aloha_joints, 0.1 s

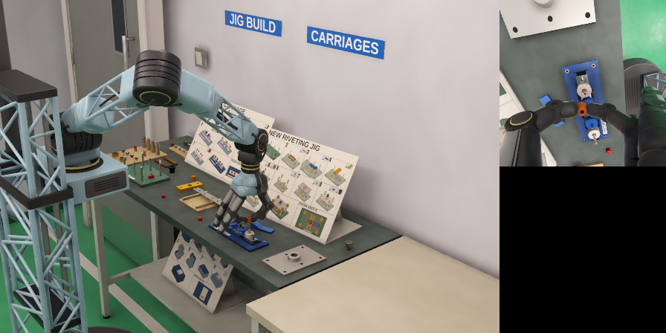R joints 90 59 63 121 -71 55 -146, 464 -355 70, -3 1 -100, -96 28 3, 10, tips 0 -19 157, 30 108 170, 0 14 160, -30 99 175. Torso joints 529. Base. Camera -753 -1840 1011, 59 72 -36, 77 -64 0
[1.562, 1.023, 1.104, 2.118, -1.236, 0.956, -2.552, 0.06, 0.000, -0.019, 0.157, 0.030, 0.108, 0.170, 0.000, 0.014, 0.160, -0.030, 0.099, 0.175, 0.529, 0.000, 0.000, 0.000]

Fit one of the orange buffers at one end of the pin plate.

[1.593, 1.045, 1.085, 2.086, -1.260, 0.961, -2.672, 0.00, 0.000, -0.016, 0.155, 0.030, 0.109, 0.170, 0.000, 0.007, 0.156, -0.030, 0.099, 0.175, 0.529, 0.000, 0.000, 0.000]
